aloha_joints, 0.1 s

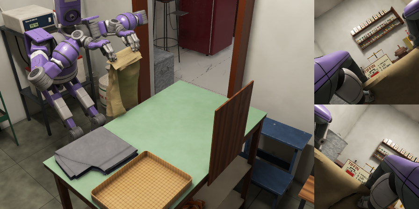R joints 109 37 -55 133 23 -91 63, 548 -54 1130, 66 11 -74, 73 13 67, 6, tips 16 29 125, 21 51 126, 2 50 127, -13 48 122. L joints 139 53 -87 135 31 -74 82, 548 92 1131, 66 -11 -74, -73 13 -67, 3, tips 14 -33 125, 21 -51 126, 2 -51 127, -12 -47 122. Torso joints 348. Base. Camera 1660 -990 1766, -56 63 -54, 76 65 -2
[2.425, 0.920, -1.522, 2.350, 0.544, -1.294, 1.436, 0.04, 0.014, -0.033, 0.125, 0.021, -0.051, 0.126, 0.002, -0.051, 0.127, -0.012, -0.047, 0.122, 1.911, 0.648, -0.965, 2.319, 0.405, -1.583, 1.098, 0.06, 0.016, 0.029, 0.125, 0.021, 0.051, 0.126, 0.002, 0.050, 0.127, -0.013, 0.048, 0.122, 0.348, 0.000, 0.000, 0.000]

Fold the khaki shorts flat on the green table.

[2.370, 0.918, -1.560, 2.317, 0.461, -1.251, 1.453, 0.00, 0.020, -0.071, 0.107, 0.018, -0.027, 0.114, 0.005, -0.036, 0.119, -0.012, -0.047, 0.122, 1.871, 0.672, -1.011, 2.289, 0.346, -1.507, 1.115, 0.00, 0.020, 0.070, 0.106, 0.019, 0.027, 0.114, 0.006, 0.037, 0.120, -0.012, 0.048, 0.121, 0.349, 0.000, 0.000, 0.000]
